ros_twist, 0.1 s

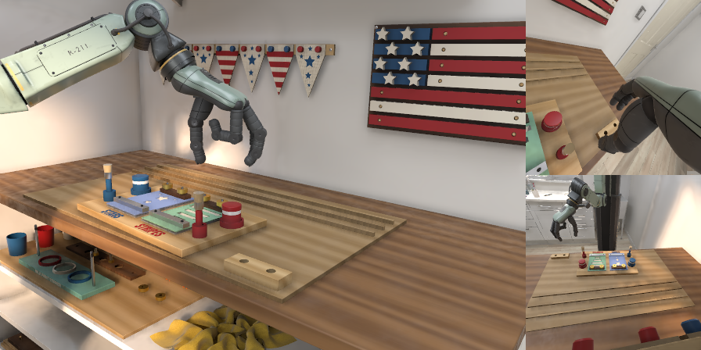R 518 -44 204, 4 -2 -100, 81 -58 5, 74, tips 19 10 149, 31 103 150, 8 103 150, -13 48 80. Base. Camera 192 -825 380, 45 86 -24, 89 -45 2

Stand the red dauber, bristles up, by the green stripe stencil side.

twist: {linear: {x: 0.030, y: -0.065, z: 0.051}, angular: {x: 0.00, y: 0.00, z: 0.00}}
gripper: {position: 0.080}
thumb: {thumb_x: 0.000, thumb_y: 0.000, thumb_z: 0.000}
index: {index_x: 0.000, index_y: 0.000, index_z: 0.000}
middle: {middle_x: 0.000, middle_y: 0.000, middle_z: 0.000}
ring: {ring_x: 0.000, ring_y: 0.000, ring_z: 0.000}
cmd_vel: {linear: {x: 0.000, y: 0.000}, angular: {z: 0.00}}
